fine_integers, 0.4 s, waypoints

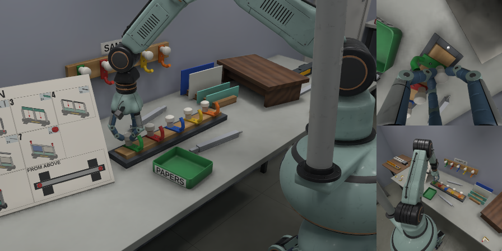R 476 264 68, -1 0 -100, 99 13 -1, 19, tips 0 -13 143, 16 13 145, -16 -10 140. Base. Camera -362 905 662, 60 -65 -47, -72 -69 4
47579,26390,6814,-20722,-23544,157,1903,0,-1349,14267,1621,1269,14517,-1567,-979,14015,0,0,0

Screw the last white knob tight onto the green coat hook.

47797,26410,6738,-20772,-23505,134,57,0,-442,13968,71,403,13789,-74,-730,13552,-3,10,1
